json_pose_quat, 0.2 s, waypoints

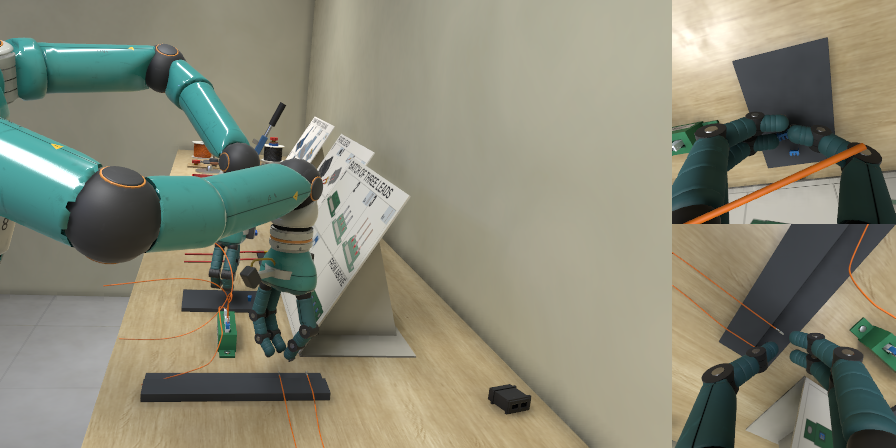R 549 -142 49, 0 -1 -100, -65 76 0, 11, tips 0 -15 145, 12 14 147, -12 14 147. L 477 160 31, -6 -3 -100, 26 96 -5, 3, tips 0 12 129, 12 -4 128, -12 -12 131. Base. Camera 421 -1020 435, 21 95 -22, 98 -19 9
{"right": {"position": [0.549, -0.142, 0.049], "rotation": [0.003, 0.348, -0.937, 0.002], "gripper": 0.011, "thumb": [0.000, -0.015, 0.145], "index": [0.012, 0.014, 0.147], "middle": [-0.012, 0.014, 0.147]}, "left": {"position": [0.477, 0.160, 0.031], "rotation": [0.028, -0.134, -0.990, 0.021], "gripper": 0.003, "thumb": [0.000, 0.012, 0.129], "index": [0.012, -0.004, 0.128], "middle": [-0.012, -0.012, 0.131]}, "base": [0.000, 0.000, 0.000]}

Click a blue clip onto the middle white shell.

{"right": {"middle": [-0.012, 0.013, 0.147]}, "left": {"position": [0.474, 0.152, 0.034], "rotation": [0.028, -0.136, -0.990, 0.021], "gripper": 0.000, "thumb": [0.000, 0.006, 0.125], "index": [0.012, -0.003, 0.127], "middle": [-0.012, -0.005, 0.128]}}
